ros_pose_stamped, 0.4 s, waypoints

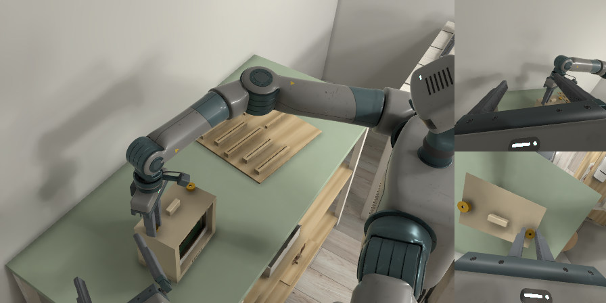R 632 191 191, 0 0 -100, -15 99 0, 25. L 570 437 408, 77 -63 -11, -54 -74 41, 128. Base. Camera 180 840 1223, 27 -67 -70, -91 -40 4
right_pose: {position: {x: 0.6321, y: 0.1908, z: 0.1906}, orientation: {x: 0.076, y: -0.997, z: -0.002, w: 0.001}}
right_gripper: {position: 0.0255}
left_pose: {position: {x: 0.5696, y: 0.4372, z: 0.4079}, orientation: {x: 0.740, y: -0.096, z: 0.567, w: 0.349}}
left_gripper: {position: 0.1280}
base: {forward: 0.0000, left: 0.0000, turn_left: 0.000}

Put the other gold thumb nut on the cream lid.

right_pose: {position: {x: 0.6317, y: 0.1907, z: 0.1848}, orientation: {x: 0.072, y: -0.997, z: 0.002, w: 0.000}}
right_gripper: {position: 0.0000}
left_pose: {position: {x: 0.5696, y: 0.4365, z: 0.4080}, orientation: {x: 0.740, y: -0.097, z: 0.567, w: 0.348}}
base: {forward: -0.0001, left: 0.0002, turn_left: 0.001}
